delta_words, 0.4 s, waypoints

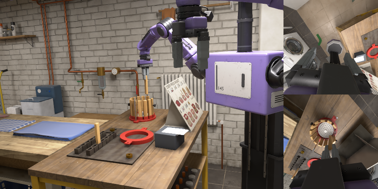R 15 213 1728, 0 100 -1, 90 1 43, 11. L 132 58 721, 0 100 0, -49 0 87, 94. Base. Camera 494, -1 19 98, 100 6 0

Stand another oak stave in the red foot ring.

R right 27 down 14 away 30 ccw 4 close 11 L right 0 B500500500
